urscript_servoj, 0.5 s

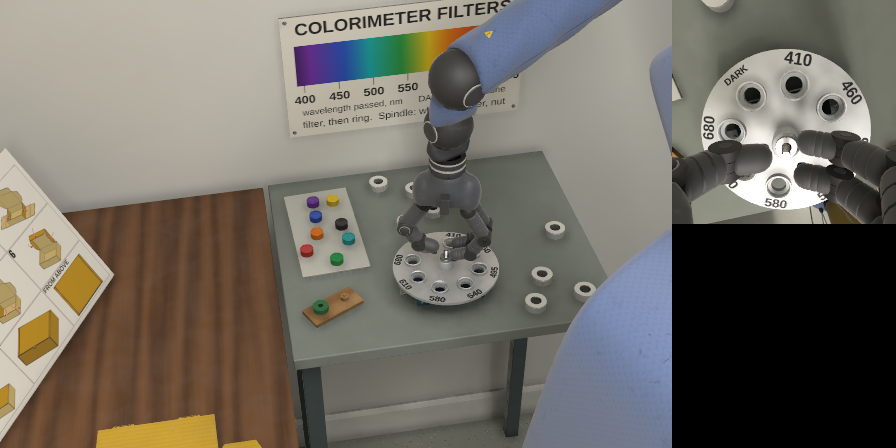R joints 118 22 -121 120 -60 12 -48, 637 -43 79, 0 0 -100, -62 -79 0, 18, tips 0 -21 158, 15 20 160, -15 19 160. Torso joints 649. Camera -438 681 1226, 69 -33 -64, -47 -88 -5
servoj([2.0561, 0.3855, -2.1198, 2.0872, -1.0511, 0.2151, -0.8420])
rq_move(224)
set_thumb([0.000, -0.021, 0.158])
set_index([0.015, 0.020, 0.160])
set_middle([-0.015, 0.019, 0.160])
set_torso([0.649])

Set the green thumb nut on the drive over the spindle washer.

servoj([2.0814, 0.3920, -2.1012, 2.0885, -1.0683, 0.2498, -0.8425])
rq_move(221)
set_thumb([0.000, -0.022, 0.158])
set_middle([-0.015, 0.020, 0.160])
